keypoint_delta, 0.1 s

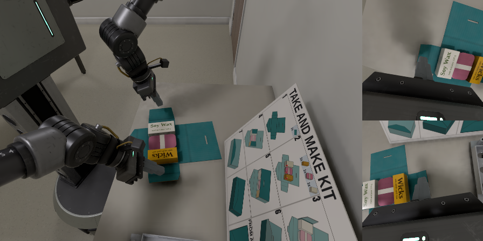R -88 543 301, 67 74 6, 10 0 -100, 0. L -108 544 583, 31 95 3, 10 0 -100, 0. Camera 1397, -4 74 67, 100 5 0

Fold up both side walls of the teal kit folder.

R498499500495499547503504467 L505502510495501485494503494
